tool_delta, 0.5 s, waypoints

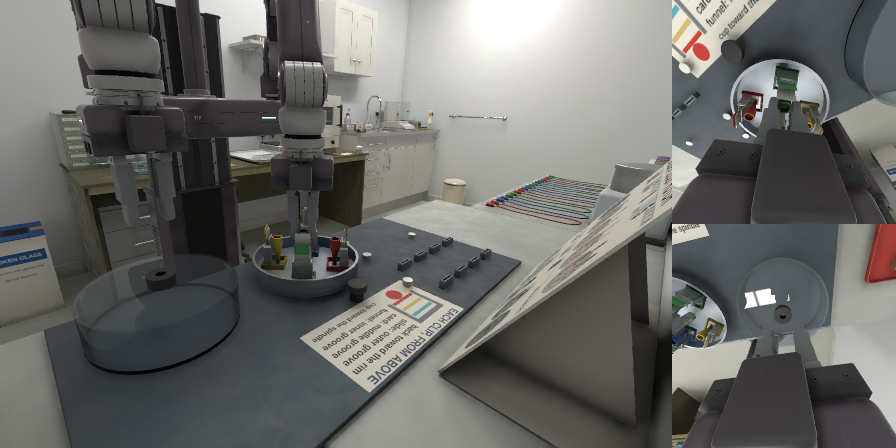R -227 128 383, 0 100 0, -70 0 -71, 28. L -49 196 514, 0 100 0, -100 0 0, 18. Base. Camera 1129, 1 34 94, 100 -3 0

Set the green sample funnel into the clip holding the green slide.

L499500520500500500496 B500500500
